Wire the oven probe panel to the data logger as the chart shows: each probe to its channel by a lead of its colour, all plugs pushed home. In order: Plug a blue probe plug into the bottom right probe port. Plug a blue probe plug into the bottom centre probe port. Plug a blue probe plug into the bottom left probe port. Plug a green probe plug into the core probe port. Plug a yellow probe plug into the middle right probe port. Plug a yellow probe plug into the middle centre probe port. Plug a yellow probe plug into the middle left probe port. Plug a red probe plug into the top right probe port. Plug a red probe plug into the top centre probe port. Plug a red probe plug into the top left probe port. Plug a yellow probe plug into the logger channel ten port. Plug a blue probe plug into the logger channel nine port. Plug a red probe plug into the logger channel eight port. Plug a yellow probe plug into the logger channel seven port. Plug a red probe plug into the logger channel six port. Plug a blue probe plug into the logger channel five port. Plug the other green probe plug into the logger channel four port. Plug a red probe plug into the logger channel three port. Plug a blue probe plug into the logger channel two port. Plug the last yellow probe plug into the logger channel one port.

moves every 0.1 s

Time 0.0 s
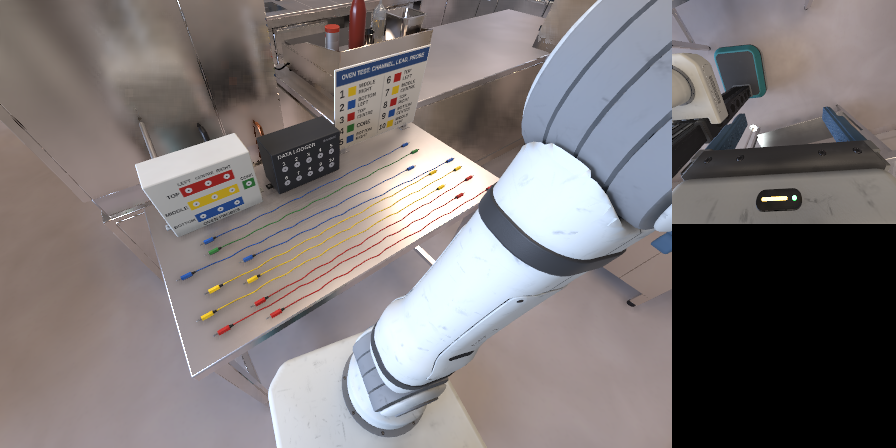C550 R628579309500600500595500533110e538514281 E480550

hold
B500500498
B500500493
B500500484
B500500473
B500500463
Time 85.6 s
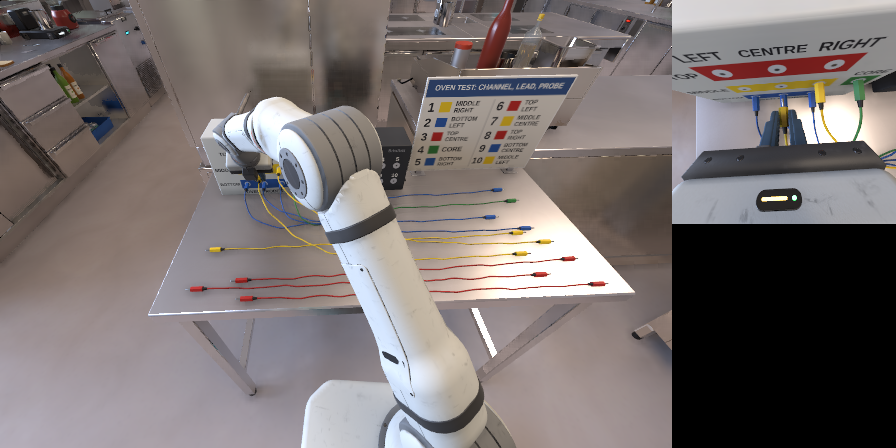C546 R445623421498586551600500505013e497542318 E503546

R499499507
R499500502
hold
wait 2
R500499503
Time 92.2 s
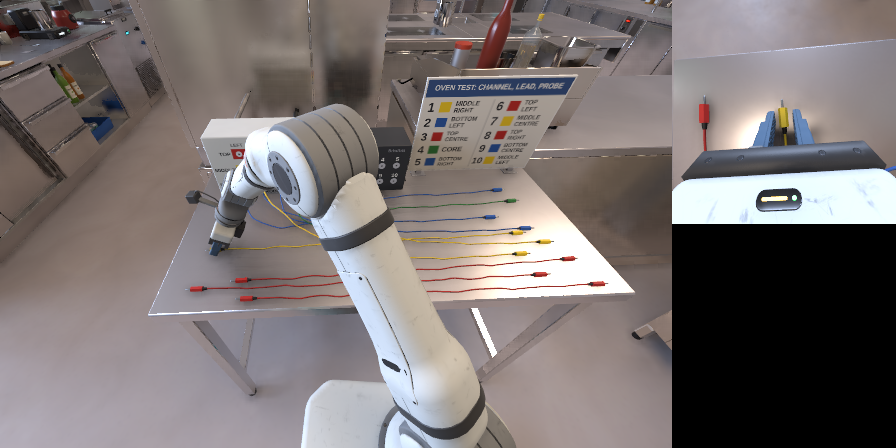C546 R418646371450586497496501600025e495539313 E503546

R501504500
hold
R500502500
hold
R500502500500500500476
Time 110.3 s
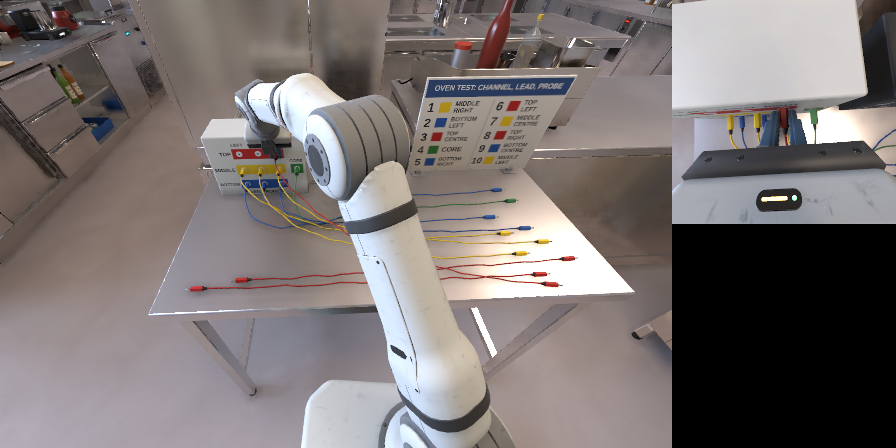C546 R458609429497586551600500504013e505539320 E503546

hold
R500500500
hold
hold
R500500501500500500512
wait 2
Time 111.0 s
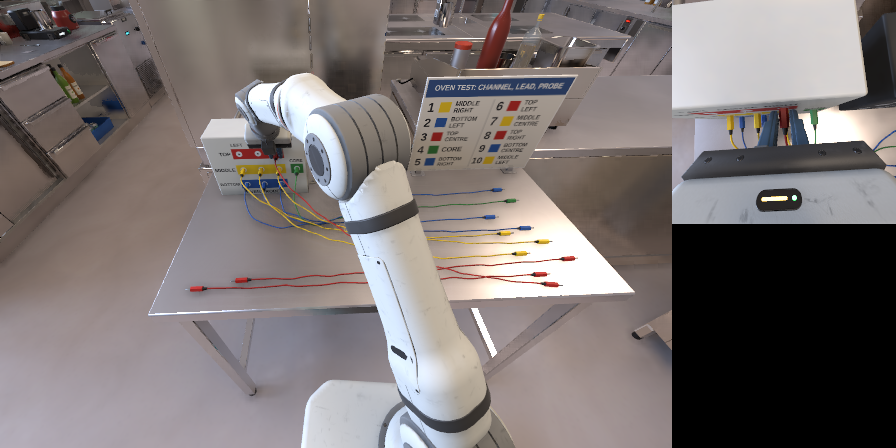C546 R458609429497586551600500504020e505539319 E503546

R500500501
hold
hold
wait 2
R500492489
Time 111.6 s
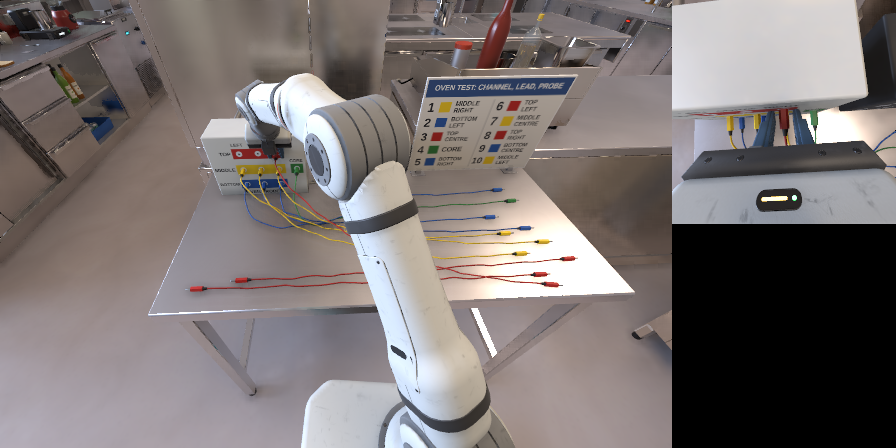C546 R458609429497586551600500504025e505539319 E503546

R499486478500499500500
R494485470500493500500
R489491468500487500500
R484496465500483500500
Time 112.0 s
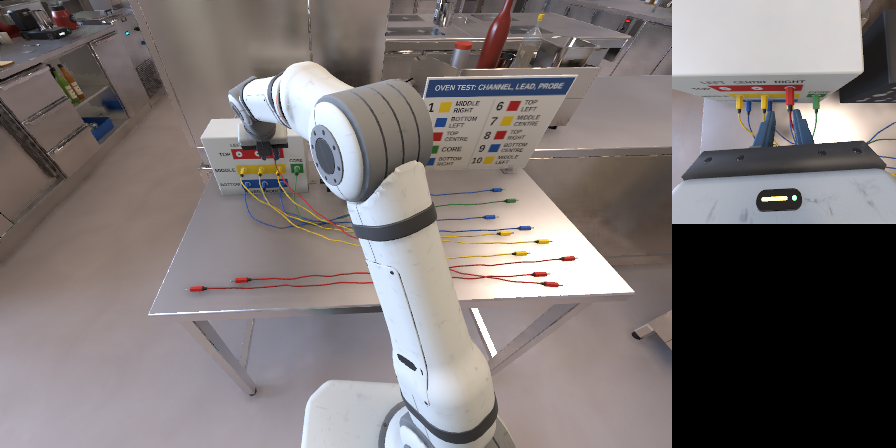C546 R455604418492586551599500514025e507532310 E503546

R482497462500481500500
R482497461499481499500
R482497461499481499500
R481497461500481500500
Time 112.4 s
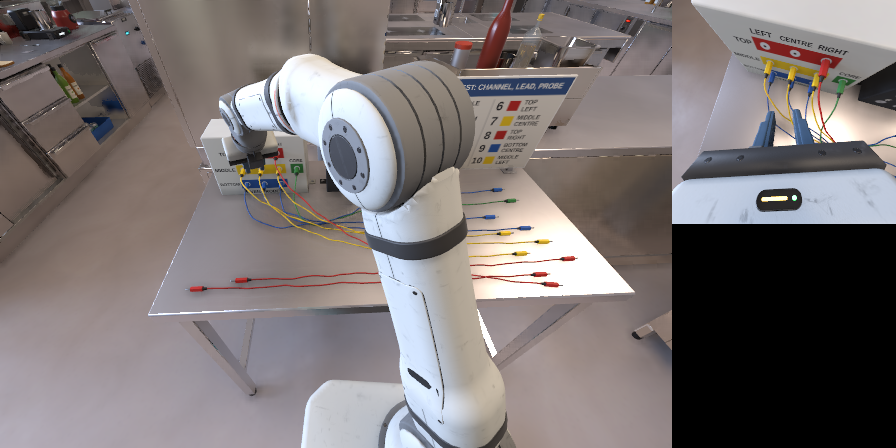C546 R447603402479586547591499541025e511526300 E503546

R482498462500481500500
R482500463499481500500
R483502464499481500500
R484503465499480500500
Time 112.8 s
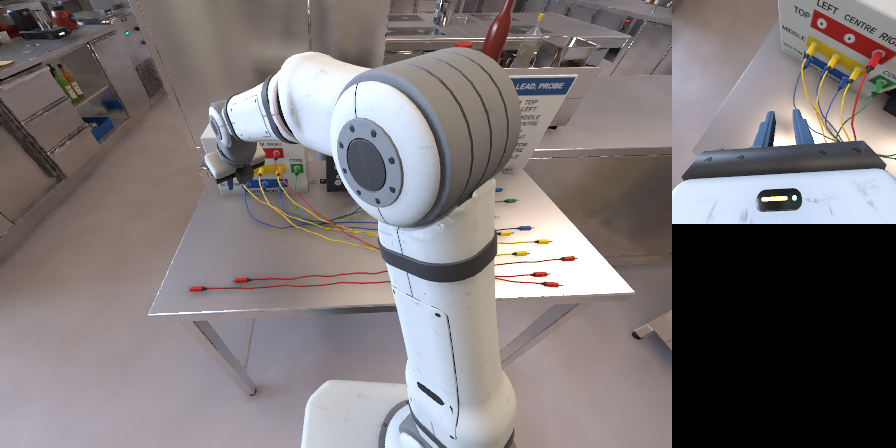C546 R439603386467586539576499565025e513522293 E503546

R485505466500480500500
R484508466500481500500
R484511466499481500500
R485514466499481500500
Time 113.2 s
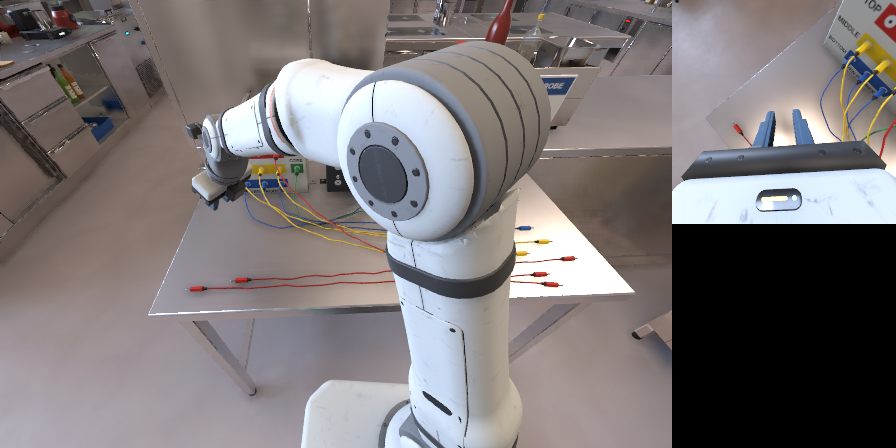C546 R432606371457586528554500584025e514521289 E503546

R486517468499481500500
R487520469500480500500
R488523470500480500500
R489526472500481500500
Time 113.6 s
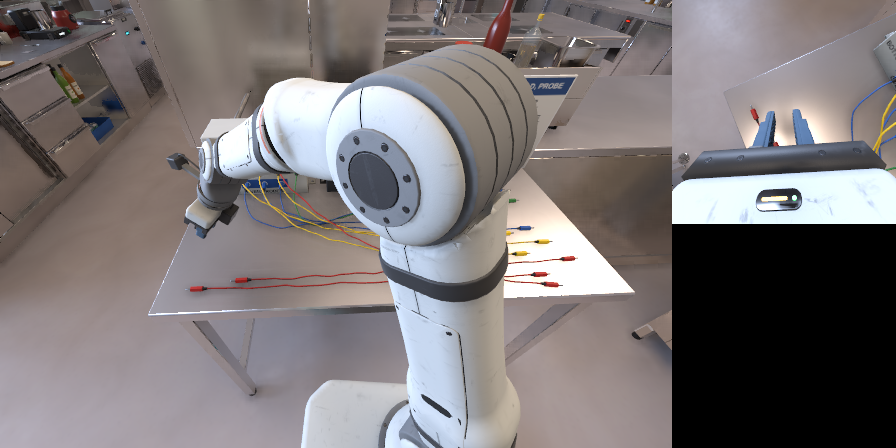C546 R426614357451586514527500596025e512521289 E503546

R489526473499481500500
R489525474499480500500
R490525476500481500500
R491523479500484500500
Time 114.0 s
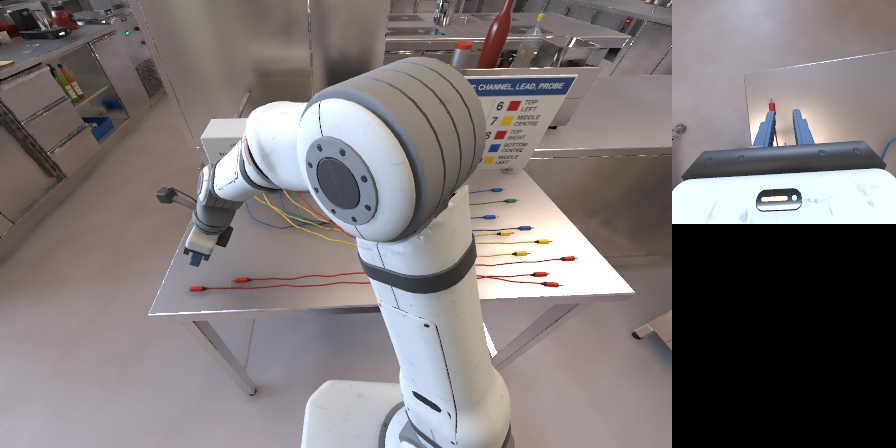C546 R421626346450586500499500600025e507524292 E503546

R492521483500486500500
R493521489500489500500
R493520494500491500500
R496513498
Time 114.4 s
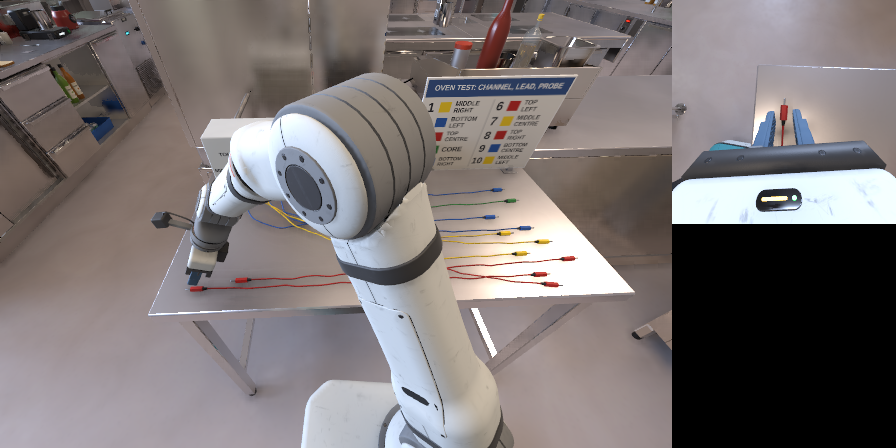C546 R417635341451586491482500598025e501527296 E503546

hold
hold
hold
hold
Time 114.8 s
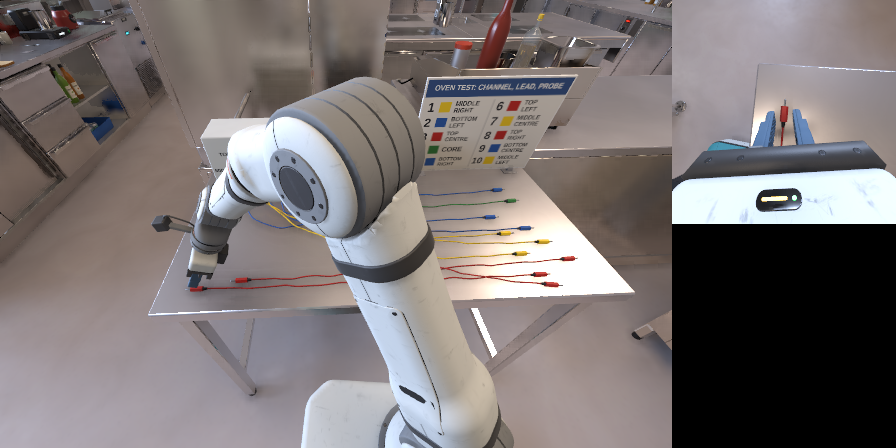C546 R417636341451586490481500598025e500528296 E503546

R499504500500503500500
R498507499500506500500
R497509499500508500500
R496510499500508500500
